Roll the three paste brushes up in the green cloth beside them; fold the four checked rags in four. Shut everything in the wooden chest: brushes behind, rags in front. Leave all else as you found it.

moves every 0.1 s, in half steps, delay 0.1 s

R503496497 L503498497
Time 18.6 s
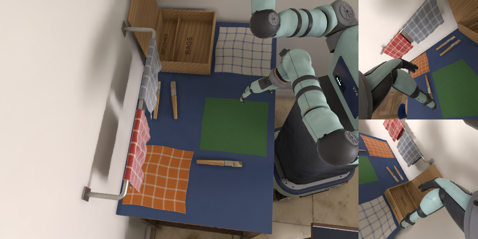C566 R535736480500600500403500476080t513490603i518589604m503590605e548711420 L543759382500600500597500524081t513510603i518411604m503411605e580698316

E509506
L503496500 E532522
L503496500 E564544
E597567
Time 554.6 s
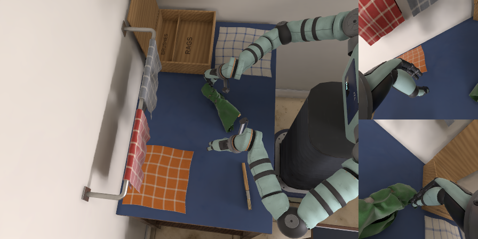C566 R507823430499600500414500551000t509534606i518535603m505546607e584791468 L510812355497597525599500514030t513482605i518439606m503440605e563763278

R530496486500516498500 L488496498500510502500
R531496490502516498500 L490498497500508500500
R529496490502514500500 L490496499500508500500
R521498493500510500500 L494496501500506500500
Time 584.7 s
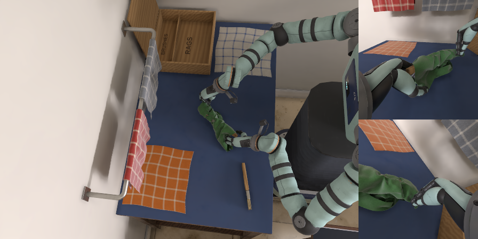C566 R502823409500600500400500495000t509536605i518535603m505546608e577785463 L527831374475571566593500536024t513479604i517442605m503443605e581796282

Lt500496500i500504500m500505500
Li500504500m500505500
Lt500497500i500504500m500505500
Lt500496500i500505500m500505500
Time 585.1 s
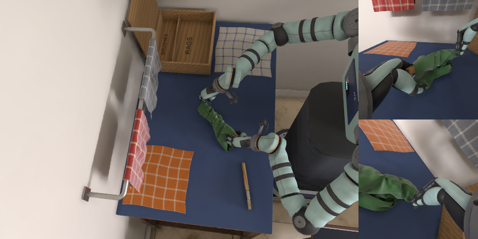C566 R502823409500600500400500495000t509536605i518535603m505546608e577785463 L527831374475571566593500536015t513475604i517446605m503449605e581796282

Lt500496500i500505500m500505500
Lt500496500i500505500m500505500
Lt500496500i500505500m500505500
Lt500496500i500505500m500506500
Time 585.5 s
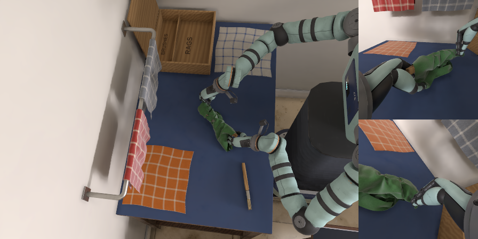C566 R502823409500600500400500495000t509536605i518535603m505546608e577785463 L527831374475571566593500536005t513470604i517452605m503455606e581796282

Lt500496500i500505500m500506500
Lt500496500i500506499m500505499
Lt500495500i500506499
Lt500493500i500506498m500503499
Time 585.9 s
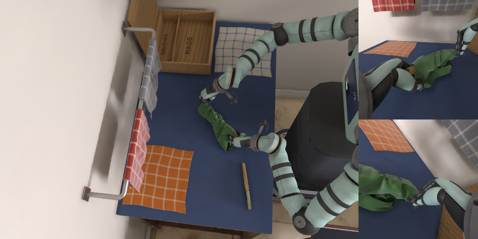C566 R502823409500600500400500495000t509536605i518535603m505546608e577785463 L527831374475571566593500536000t513468605i518456606m503460606e581796282

Lt500495499i500503499
Lt501490497i499507498m501504499
Lt501488496m501504498
Lt501489497
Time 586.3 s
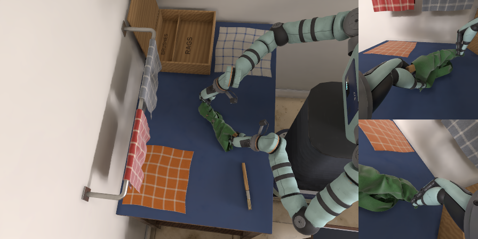C566 R502823409500600500400500495000t509536605i518535603m505546608e577785463 L527831373475571566593500536000t513469606i518458606m504461606e581796282

hold
hold
hold
hold
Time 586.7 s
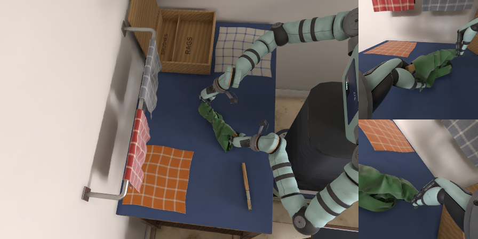C566 R502823409500600500400500495000t509536605i518535603m505546608e577785463 L527831373475571566593500536000t513468606i518457606m504461606e581796282

hold
hold
hold
hold
hold
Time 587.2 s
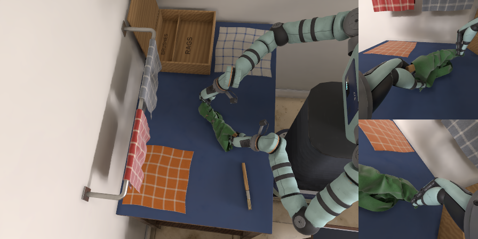C566 R502823409500600500400500495000t509536605i518535603m505546608e577785463 L527831374475571566593500536000t513468606i518457606m504461606e581796282

hold
hold
hold
hold
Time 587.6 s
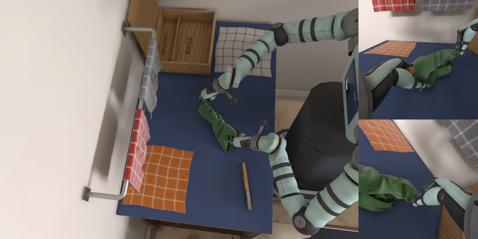C566 R502823409500600500400500495000t509536605i518535603m505546608e577785463 L527831374475571566593500536000t513468606i518457606m504461606e581796282

hold
hold
hold
hold
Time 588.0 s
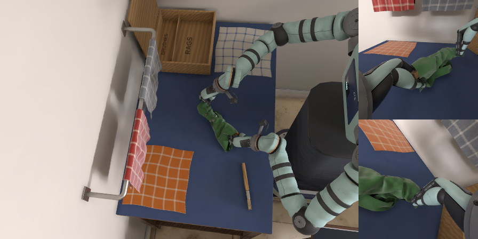C566 R502823409500600500400500495000t509536605i518535603m505547608e577785463 L527831374475571566593500536000t513468606i518457606m504461606e581796282

hold
hold
hold
hold
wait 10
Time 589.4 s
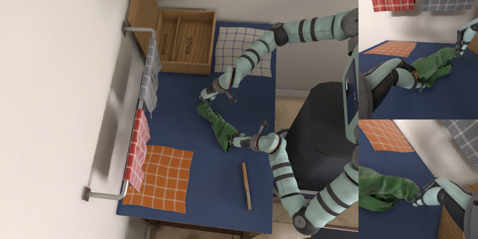C566 R502823409500600500400500495000t509536605i518535603m505547608e577785463 L527831374474571566593500536000t513468606i518457606m504461606e581796282

hold
hold
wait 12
L504494503
L509492507
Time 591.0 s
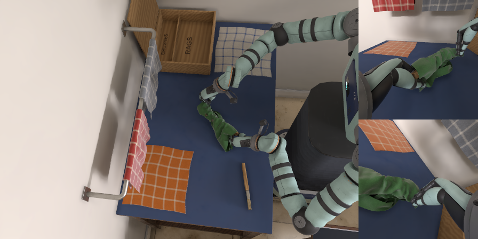C566 R502823409500600500400500495000t509536605i518535603m505547608e577785463 L527831374475571566593500536000t513468606i518457606m504461606e581796282

L513490510
L518488514
L522486515
L522484517
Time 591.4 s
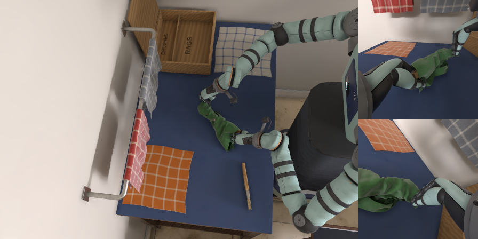C566 R502823409500600500400500495000t509536605i518535603m505546608e577785463 L531829377474571566593500536000t513468606i518457606m504461606e582798284

L518482516498502500500e506518517
L512478513496502499500e506518517
L505474509494500497500e494508519
L499468508492500497500t501488496i499509497e484496518
